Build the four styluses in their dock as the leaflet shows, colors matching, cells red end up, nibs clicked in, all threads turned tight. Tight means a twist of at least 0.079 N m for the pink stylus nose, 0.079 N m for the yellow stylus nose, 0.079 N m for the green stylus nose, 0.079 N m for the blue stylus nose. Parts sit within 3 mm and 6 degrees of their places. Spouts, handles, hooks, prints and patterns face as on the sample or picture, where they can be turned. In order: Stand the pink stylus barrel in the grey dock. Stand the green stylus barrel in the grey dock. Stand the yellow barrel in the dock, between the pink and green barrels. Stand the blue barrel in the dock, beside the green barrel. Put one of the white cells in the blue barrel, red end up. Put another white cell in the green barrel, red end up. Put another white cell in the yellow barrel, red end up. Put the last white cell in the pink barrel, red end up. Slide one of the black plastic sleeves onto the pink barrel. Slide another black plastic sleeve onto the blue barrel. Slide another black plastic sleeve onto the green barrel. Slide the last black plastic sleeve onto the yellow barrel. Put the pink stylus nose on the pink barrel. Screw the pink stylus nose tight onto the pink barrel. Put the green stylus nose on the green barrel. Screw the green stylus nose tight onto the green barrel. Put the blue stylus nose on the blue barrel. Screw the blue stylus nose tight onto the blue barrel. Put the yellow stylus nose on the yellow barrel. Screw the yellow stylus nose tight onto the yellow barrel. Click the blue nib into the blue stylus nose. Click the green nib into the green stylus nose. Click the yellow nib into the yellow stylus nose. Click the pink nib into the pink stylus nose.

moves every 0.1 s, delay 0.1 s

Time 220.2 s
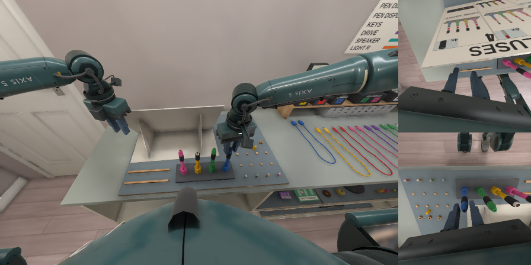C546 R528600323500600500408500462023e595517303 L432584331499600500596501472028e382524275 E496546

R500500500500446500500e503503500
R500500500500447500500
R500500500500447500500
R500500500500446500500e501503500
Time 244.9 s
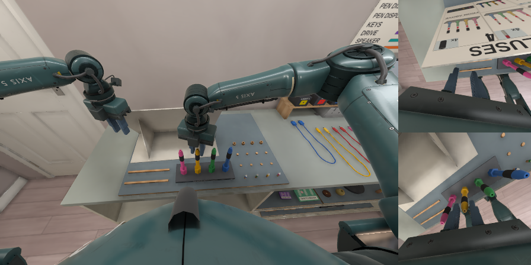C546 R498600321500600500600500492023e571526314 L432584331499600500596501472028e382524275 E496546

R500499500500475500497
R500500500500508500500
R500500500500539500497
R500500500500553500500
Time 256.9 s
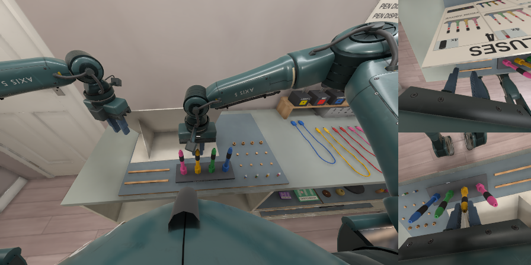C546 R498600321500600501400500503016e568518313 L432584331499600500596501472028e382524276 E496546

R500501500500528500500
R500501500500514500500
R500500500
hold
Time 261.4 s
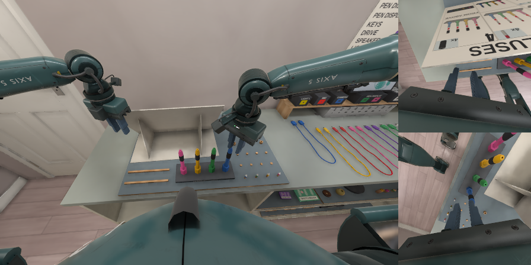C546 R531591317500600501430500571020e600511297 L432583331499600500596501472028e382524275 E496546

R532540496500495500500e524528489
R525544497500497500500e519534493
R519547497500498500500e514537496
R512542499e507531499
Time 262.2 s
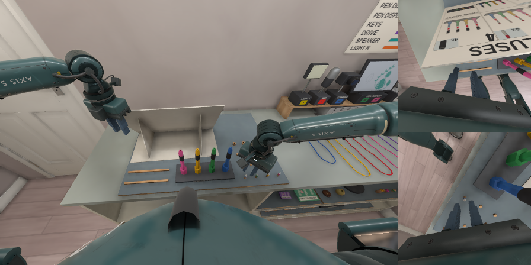C546 R549623314500600500424500565020e612534293 L432584331499600500596501472028e382524275 E496546

hold
hold
hold
R500510500
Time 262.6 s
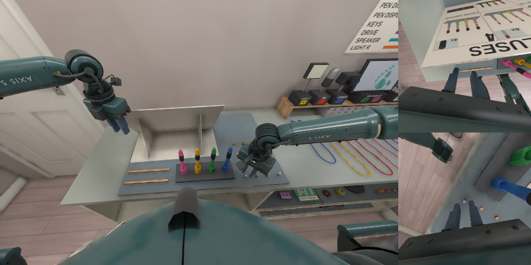C546 R549626314500600500424500565020e612536293 L432583331499600500596501472028e382524275 E496546

R500519500
R500519500
R500511500
hold
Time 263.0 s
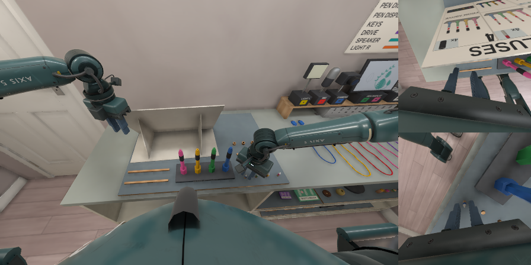C546 R549632314500600500424500565020e611539295 L432583331499600500596501472028e382524275 E496546

R500501500
R500500500501500500480
hold
hold
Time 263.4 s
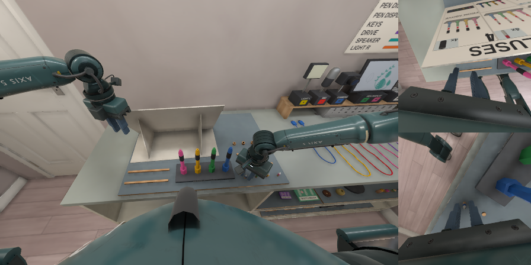C546 R549633314500600501424500565016e611539295 L432583331499600500596501472028e382524275 E496546

hold
hold
R500497500
R500494500
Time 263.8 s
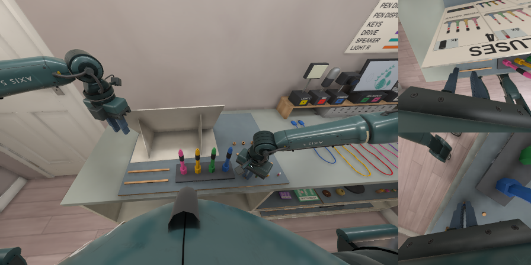C546 R549632314500600501424500565007e611539295 L432583331499600500596501472028e382524275 E496546

R500491500
R499488500
R498479500
R498469501499499500500e503483496
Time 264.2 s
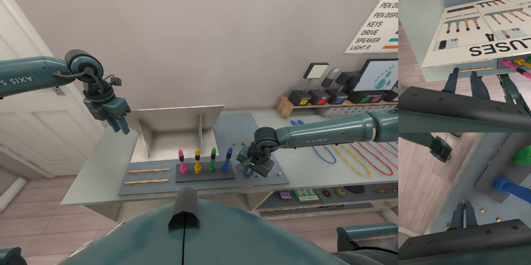C546 R549628314500600501424499565007e612538294 L432583331499600500596501472028e382524275 E496546

R495460503499498500500
R490455504500496499500
R485455505500494499500
R481455508500493500500
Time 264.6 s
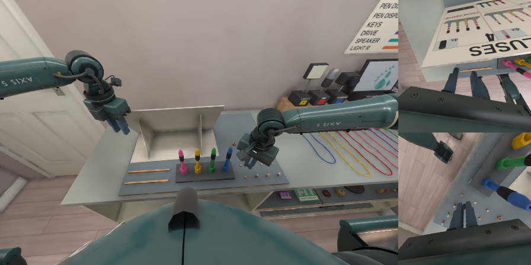C546 R546610316501600501421500562007e612530292 L432584331499600500596501472028e382524275 E496546

R477458510499492500500e485478510
R474462511499491500500e480479513
R473470511500491500500e478484514
R476479510500491500500e479489513
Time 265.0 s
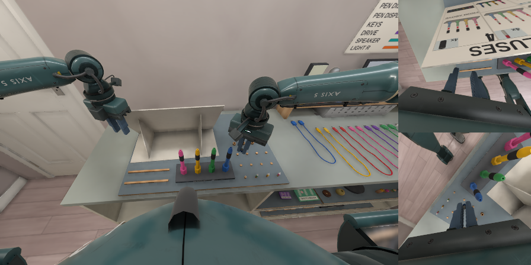C546 R534591321501600501413500550007e604520298 L432584331499600500596501472028e382524275 E496546

R482492508500493500500e485494510
R488501506500496501500
R494503503500498501500
hold
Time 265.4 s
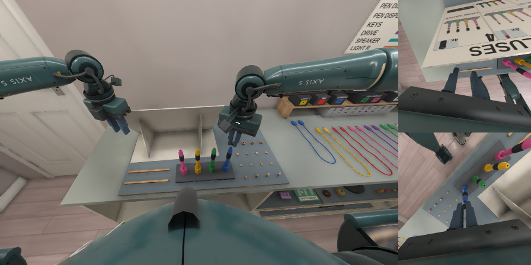C546 R528590323500600500410500544007e599518301 L432584331499600500596501472028e382524275 E496546

hold
hold
R500503499
R501505499
R501505500
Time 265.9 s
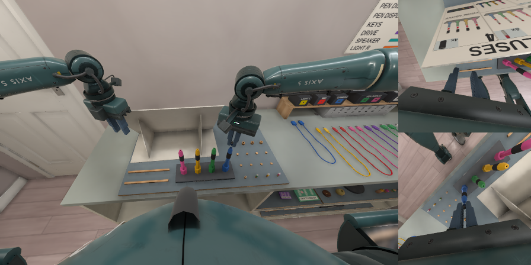C546 R528590323500600500410500543007e598519301 L432584331499600500596501472028e382524275 E496546

R500504500
R500504500
R500505500
R500505500
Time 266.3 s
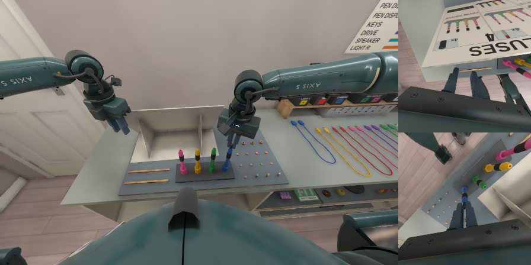C546 R529592323500600500410500543007e598520302 L432584331499600500596501472028e382524275 E496546

R500505500
R500505500
R500506500
R500507500
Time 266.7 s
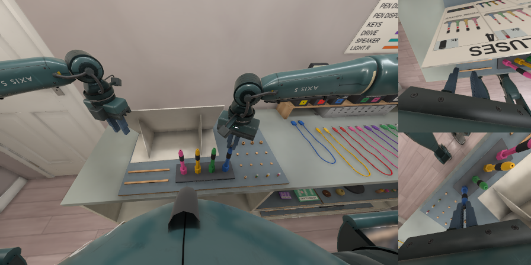C546 R528594323500600501410500543007e598521302 L432584331499600500596501472028e382524276 E496546

R500508500500500499500
R501509500
hold
R502507499
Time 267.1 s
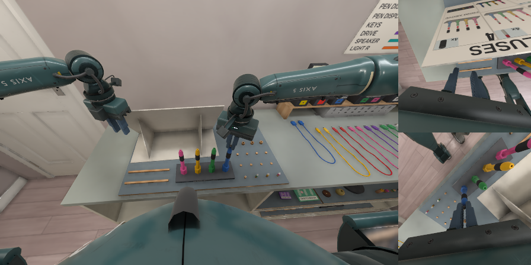C546 R528594324500600502410500543007e598521303 L432584331499600500596501472028e382524276 E496546

R502504499
R501502500
R500499500
R500498500
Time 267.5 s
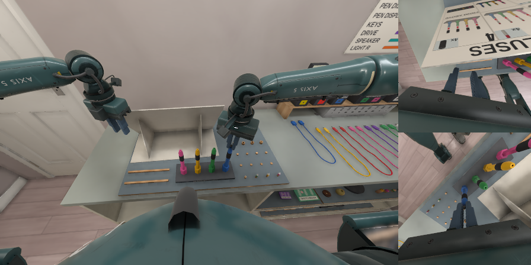C546 R528594323501600501410500543007e598521302 L432584331499600500596501472028e382524275 E496546

R500497500
hold
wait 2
R500501500
R500503500500500500513
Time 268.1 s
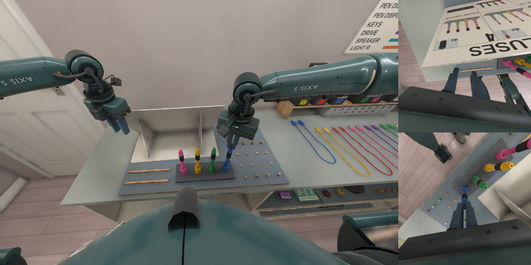C546 R528593323501600501410500543007e598520302 L432584331499600500596501472028e382524275 E496546

R500503500
hold
hold
R501499500
R502490499500499500500
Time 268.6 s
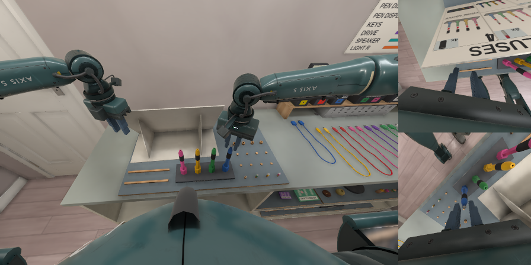C546 R528594323501600501410500543020e598521302 L432584331499600500596501472028e382524275 E496546

R505482498500498500500
R515480496500493500500
R527486494500487500500
R534500492500484500500
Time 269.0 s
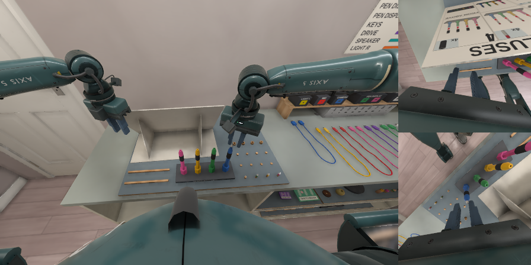C546 R532588322501600501408500539020e602519299 L432584331499600500596501472028e382524275 E496546

R535514491500484500500
R535526491499484500500e526515477
R533533492499485500500e522517479
R529537493500487500500e519517481
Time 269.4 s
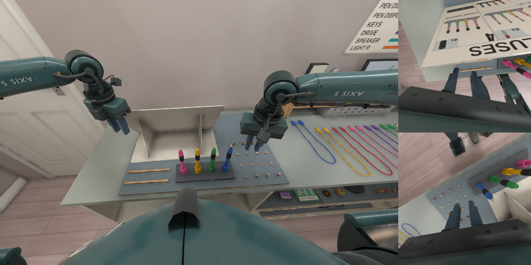C546 R546592319500600501401500516020e614523289 L432584331499600500596501472028e382524275 E496546

R525539494500488500500
R521542495500490500500
R516542497501493500500
R511538498501495499500
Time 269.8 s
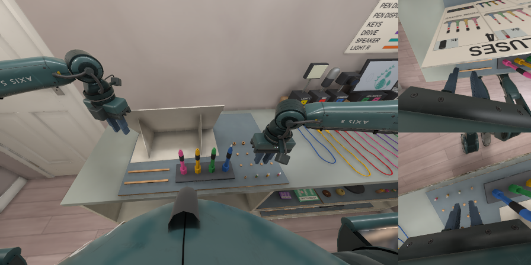C546 R558609316500600500400500498020e621531282 L432583331499600500596501472028e382524275 E496546

R507532498500497499500
R503523499500499500500
R501516500
R500508500
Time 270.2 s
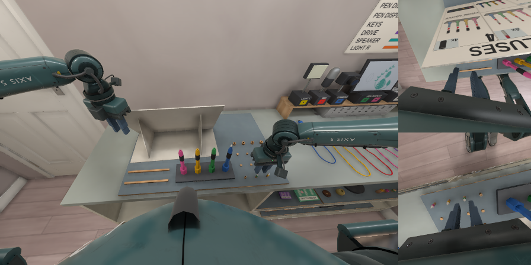C546 R561623315501600501400501493020e621537283 L432583331499600500596501472028e382524275 E496546

hold
R500500500
hold
R500502500
R500510500
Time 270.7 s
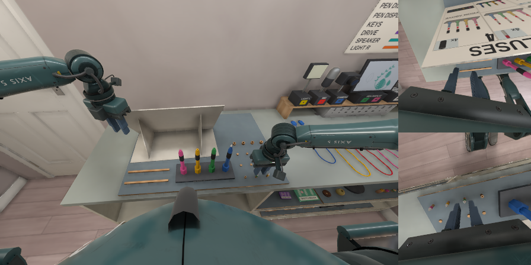C546 R561626315501600501400501493020e620537283 L432583331499600500596501472028e382524275 E496546

R501518500
R501517500
R500511500
R500505500
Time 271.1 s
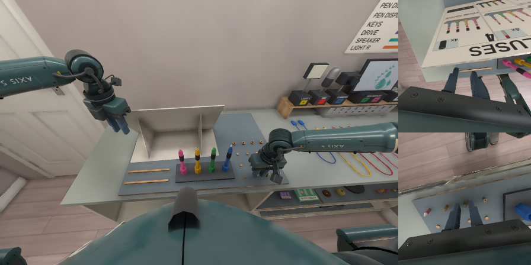C546 R561632315501600501400501493020e619540285 L432583331499600500596501472028e382524275 E496546

hold
hold
R500500500500499500480
hold
R499500501500500500500
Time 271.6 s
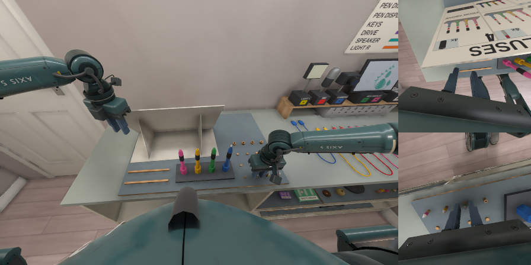C546 R561633315501600501400501492017e619540285 L432583331499600500596501472028e382524275 E496546

hold
R500499500
R500497500
R500494500
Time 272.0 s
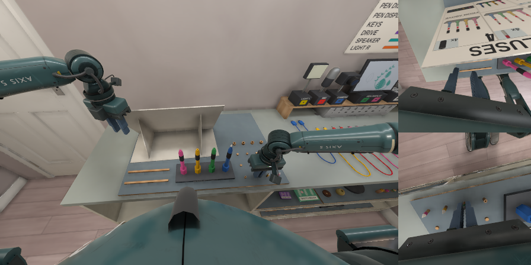C546 R561632315501600501400501492007e619540285 L432583331499600500596501472028e382524275 E496546

R500491500
R500488500
R498478500
R495466501500499500500
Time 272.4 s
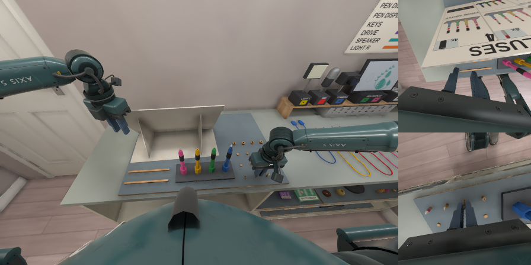C546 R561628315501600501400501492007e620538283 L432583331499600500596501472028e382524275 E496546

R490457501500496500500
R483452502500494500500e496481504
R476452503499493500500e488478513
R470453504499491500500
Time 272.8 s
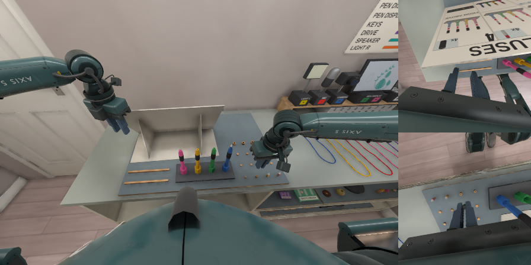C546 R555609316500600501401501486007e619530285 L432584331499600500596501472028e382524275 E496546

R466459504499489500500
R463462505500488500500
R459465506500487500500
R455470507500486500500
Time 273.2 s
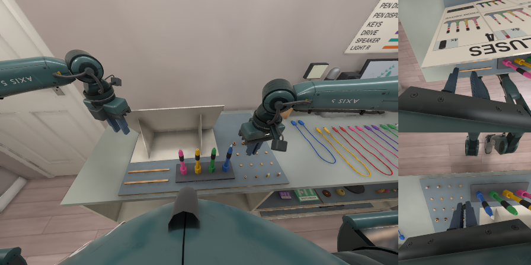C546 R540590318501600501405501470007e608522295 L432583331499600500596501472028e382524275 E496546

R452478508500485500500e459483527
R451487507500485501500e457487525
R458501506500487501500
R470514504500490500500
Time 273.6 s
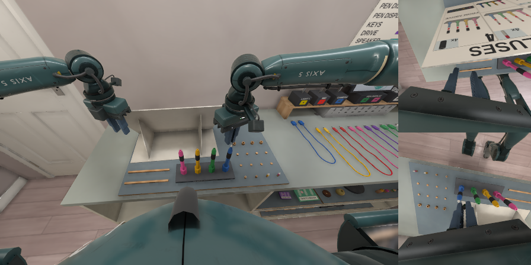C546 R520583321500600501414501450007e590517306 L432584331499600500596501472028e382524275 E496546

R484519503
R494517501501498501500
R499510500
R501503500500500500500
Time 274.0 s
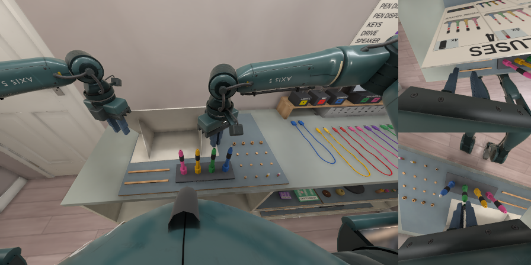C546 R513590322500600501418501443007e586520308 L432584331499600500596501472028e382524275 E496546

hold
R500500500
hold
R500503500
R500505500500500499500
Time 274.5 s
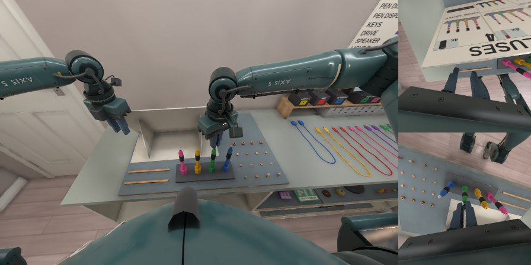C546 R513590322500600501417501444007e586520309 L432584331499600500596501472028e382524275 E496546

R500505500
R500503500
R500504500
R500505500
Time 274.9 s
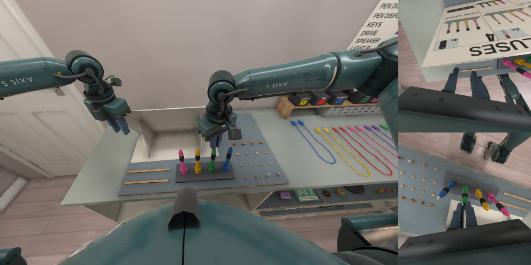C546 R513592322501600501417502444007e585522309 L432584331499600500596501472028e382524275 E496546

R500505500
R500505500
R500505500
R500506500
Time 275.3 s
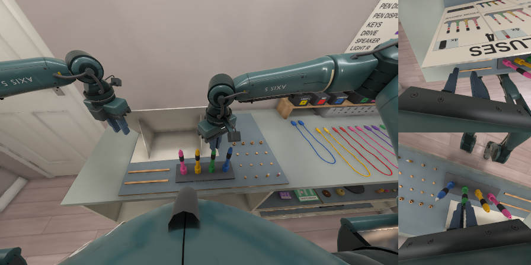C546 R513594322501600501417501444007e585522309 L432584331499600500596501472028e382524275 E496546

R501507500
R501509499
hold
hold
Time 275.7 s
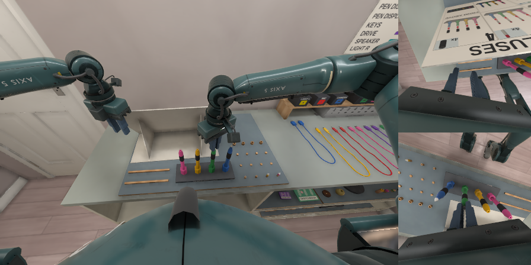C546 R513594322501600502417502444007e585523310 L432584331499600500596501472028e382524276 E496546

R502506500
R502504500
R501501500
R501499499
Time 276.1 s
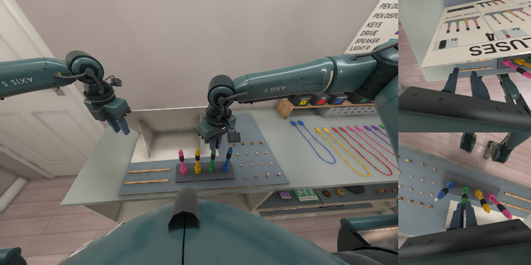C546 R513594322501600501417501444007e585523309 L432584331499600500596501472028e382524276 E496546

R500498500
R500497500
R500497500
hold
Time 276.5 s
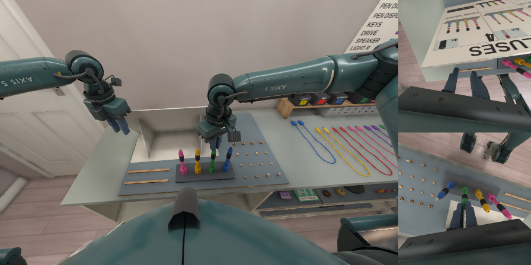C546 R513593322501600501417502444007e585522309 L432584331499600500596501472028e382524275 E496546

hold
hold
R500502500
R500504500500500500513
hold
